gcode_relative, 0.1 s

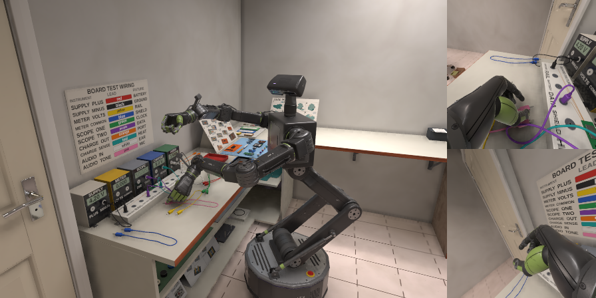R 635 233 365, 19 89 -42, 96 -7 28, 12, tips 15 28 124, 15 66 126, 7 43 74, -10 40 66, -22 39 59. L 666 203 29, 66 -8 -75, -12 -99 0, 10, tips 15 -29 124, 15 -64 125, 6 -44 75, -10 -40 66, -21 -39 60. Base. Camera 554 1401 665, -12 -94 -32, -99 13 -2

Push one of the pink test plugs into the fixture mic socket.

T2 G91 G1 X1.0 Y-0.7 Z-0.4 A0.0 B0.0 C0.0 S10.0
